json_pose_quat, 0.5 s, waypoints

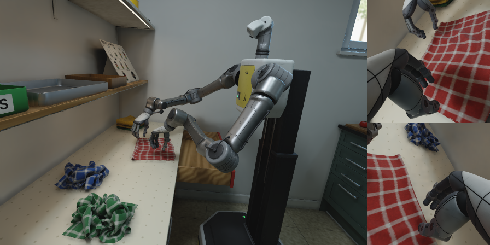R 695 -188 868, 2 3 -100, 68 73 3, 36, tips 14 25 134, 25 76 135, 6 77 135, -12 77 132. L 559 -5 870, 2 -1 -100, -81 59 -3, 36, tips 14 -25 134, 25 -76 135, 7 -77 135, -11 -77 131. Base. Camera 506 1076 1313, -6 -96 -26, -100 5 7
{"right": {"position": [0.695, -0.188, 0.868], "rotation": [0.004, 0.368, 0.930, 0.016], "gripper": 0.036, "thumb": [0.014, 0.025, 0.134], "index": [0.025, 0.076, 0.135], "middle": [0.006, 0.077, 0.135], "ring": [-0.012, 0.077, 0.132]}, "left": {"position": [0.559, -0.005, 0.870], "rotation": [0.008, -0.454, 0.891, -0.012], "gripper": 0.036, "thumb": [0.014, -0.025, 0.134], "index": [0.025, -0.076, 0.135], "middle": [0.007, -0.077, 0.135], "ring": [-0.011, -0.077, 0.131]}, "base": [0.000, 0.000, 0.000]}

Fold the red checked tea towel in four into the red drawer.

{"right": {"position": [0.688, -0.192, 0.873], "rotation": [0.007, 0.368, 0.930, 0.018], "thumb": [0.015, 0.026, 0.134], "middle": [0.006, 0.076, 0.135]}, "left": {"position": [0.552, -0.008, 0.874], "rotation": [0.011, -0.454, 0.891, -0.013], "gripper": 0.035, "middle": [0.007, -0.076, 0.135]}, "base": [0.014, 0.006, 0.021]}
